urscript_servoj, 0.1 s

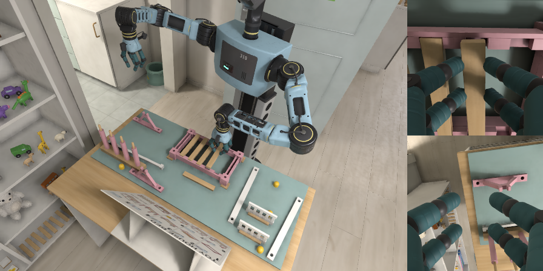R joints 103 74 -81 107 100 -109 -64, 423 -355 318, 1 0 -100, -15 99 0, 27, tips 19 -22 131, 19 21 131, -19 21 131, -19 -22 131. L joints 68 50 -92 129 67 -85 6, 332 134 71, 1 1 -100, -27 96 0, 16, tips 19 15 130, 19 -17 131, -19 -16 131, -19 16 130. Torso joints 698. Base. Camera 927 570 961, -50 -45 -74, -71 70 5
servoj([1.7958, 1.2965, -1.4106, 1.8615, 1.7411, -1.9036, -1.1232]) # right
rq_move(193) # right
set_thumb([0.019, -0.022, 0.131]) # right
set_index([0.019, 0.021, 0.131]) # right
set_middle([-0.019, 0.021, 0.131]) # right
set_ring([-0.019, -0.022, 0.131]) # right
servoj([1.1814, 0.8683, -1.5976, 2.2545, 1.1607, -1.4861, 0.1081]) # left
rq_move(219) # left
set_thumb([0.019, 0.015, 0.130]) # left
set_index([0.019, -0.017, 0.131]) # left
set_middle([-0.019, -0.016, 0.131]) # left
set_ring([-0.019, 0.016, 0.130]) # left
set_torso([0.698])
set_base([0.000, 0.000, 0.0000])

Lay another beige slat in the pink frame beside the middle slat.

rq_move(194) # right
set_thumb([0.019, -0.021, 0.130]) # right
set_ring([-0.019, -0.022, 0.130]) # right
servoj([1.1795, 0.8700, -1.5982, 2.2543, 1.1598, -1.4821, 0.1050]) # left
rq_move(253) # left
set_thumb([0.019, -0.002, 0.123]) # left
set_index([0.019, 0.011, 0.117]) # left
set_middle([-0.019, 0.011, 0.117]) # left
set_ring([-0.019, -0.007, 0.120]) # left
set_base([0.000, 0.000, -0.0002])
